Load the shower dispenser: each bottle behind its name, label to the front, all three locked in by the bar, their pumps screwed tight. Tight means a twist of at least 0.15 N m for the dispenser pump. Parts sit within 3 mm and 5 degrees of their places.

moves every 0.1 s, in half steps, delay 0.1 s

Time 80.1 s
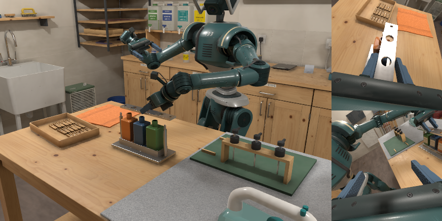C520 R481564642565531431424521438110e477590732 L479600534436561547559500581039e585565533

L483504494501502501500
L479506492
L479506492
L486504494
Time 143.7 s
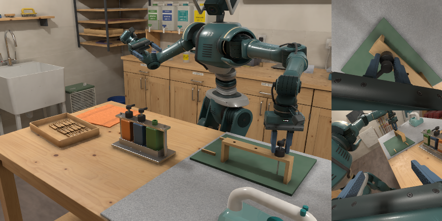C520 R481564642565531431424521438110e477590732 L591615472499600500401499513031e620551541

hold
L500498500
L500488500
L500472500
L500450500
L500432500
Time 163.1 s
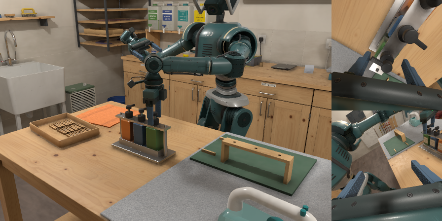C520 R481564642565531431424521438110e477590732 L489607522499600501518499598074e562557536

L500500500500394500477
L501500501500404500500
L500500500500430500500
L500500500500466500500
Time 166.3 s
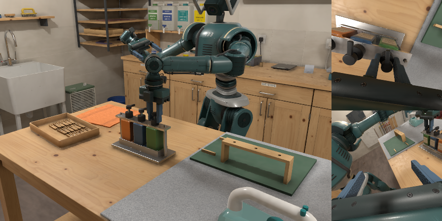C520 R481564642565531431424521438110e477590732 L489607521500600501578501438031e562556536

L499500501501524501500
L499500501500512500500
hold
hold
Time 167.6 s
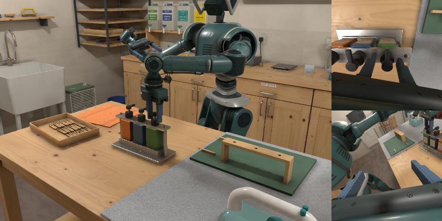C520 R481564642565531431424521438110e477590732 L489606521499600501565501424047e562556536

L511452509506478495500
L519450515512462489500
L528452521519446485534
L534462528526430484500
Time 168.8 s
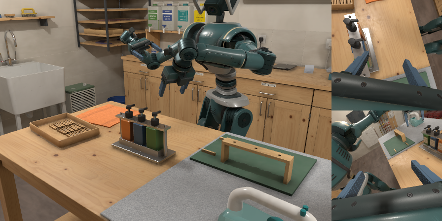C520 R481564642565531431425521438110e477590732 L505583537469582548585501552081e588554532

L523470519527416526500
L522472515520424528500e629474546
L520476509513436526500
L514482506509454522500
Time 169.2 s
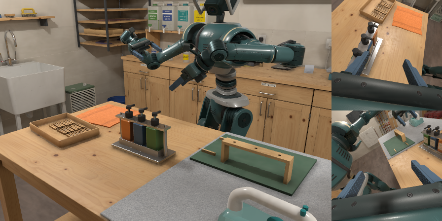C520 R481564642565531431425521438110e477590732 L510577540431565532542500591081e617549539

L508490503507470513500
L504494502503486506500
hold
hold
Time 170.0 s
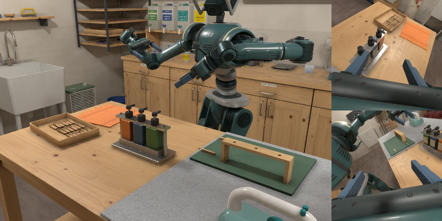C520 R481564642565531431425521438110e477590732 L512575541421558520525500597081e628546546

hold
hold
hold
hold
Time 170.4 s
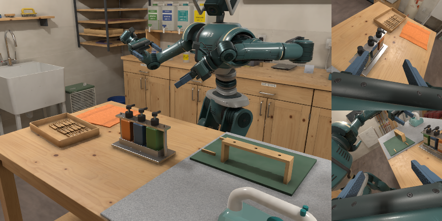C520 R481564642565531431424521438110e477590732 L512575541421558520525500597081e628546546

done
